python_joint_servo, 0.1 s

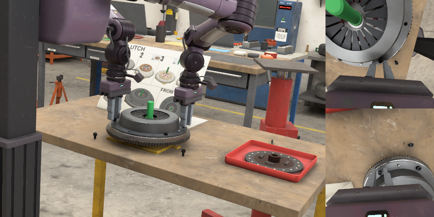R joints 74 43 -99 91 -70 -13 49, 469 -205 875, 0 0 -100, -100 2 0, 20. L joints 92 6 -125 103 -55 -6 -86, 350 7 874, 0 0 -100, -100 2 0, 20. Torso joints 823. Base. Camera -868 -918 1296, 83 50 -24, 53 -84 9
right.servo_j([1.289, 0.744, -1.719, 1.597, -1.230, -0.223, 0.849])
right.gripper.move(0.020)
left.servo_j([1.606, 0.106, -2.188, 1.806, -0.962, -0.101, -1.503])
left.gripper.move(0.020)
torso.move(0.823)
base.move(0.000, 0.000, 0.000)

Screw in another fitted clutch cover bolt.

right.servo_j([1.345, 0.728, -1.801, 1.592, -1.187, -0.181, 0.432])
left.servo_j([1.540, 0.143, -2.120, 1.798, -1.033, -0.153, -1.107])
left.gripper.move(0.027)
